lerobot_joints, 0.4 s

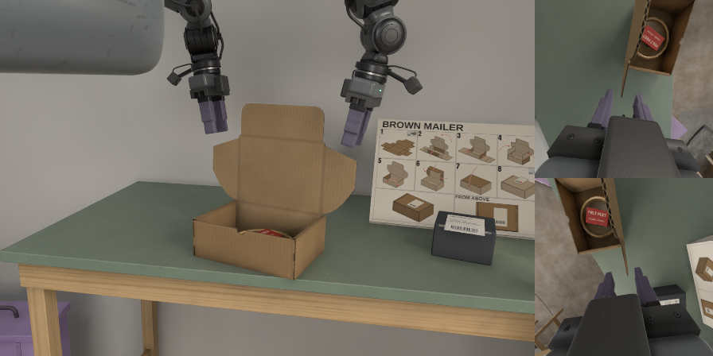R joints 99 4 -114 49 -71 33 37, 624 -57 255, -6 20 -98, 98 19 -3, 38. L joints 112 40 -126 86 -60 25 58, 565 271 255, 2 -21 -98, -98 -19 2, 38. Torso joints 620. Base. Camera -185 -451 376, 78 59 -23, 61 -79 2
{"right_j1.pos": 99.2, "right_j2.pos": 4.1, "right_j3.pos": -114.5, "right_j4.pos": 48.6, "right_j5.pos": -71.3, "right_j6.pos": 33.2, "right_j7.pos": 37.4, "right_grip.pos": 40, "left_j1.pos": 111.5, "left_j2.pos": 40.4, "left_j3.pos": -125.5, "left_j4.pos": 86.0, "left_j5.pos": -60.0, "left_j6.pos": 25.3, "left_j7.pos": 58.1, "left_grip.pos": 40, "t1.pos": 619.5, "forward.pos": 0.0, "left.pos": 0.0, "turn_left.pos": 0.0}

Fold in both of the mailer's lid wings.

{"right_j1.pos": 97.4, "right_j2.pos": 3.6, "right_j3.pos": -114.6, "right_j4.pos": 47.7, "right_j5.pos": -70.1, "right_j6.pos": 32.1, "right_j7.pos": 37.7, "right_grip.pos": 40, "left_j1.pos": 109.4, "left_j2.pos": 39.9, "left_j3.pos": -125.2, "left_j4.pos": 85.6, "left_j5.pos": -58.8, "left_j6.pos": 23.8, "left_j7.pos": 58.6, "left_grip.pos": 40, "t1.pos": 619.2, "forward.pos": 0.0, "left.pos": -0.1, "turn_left.pos": 0.0}
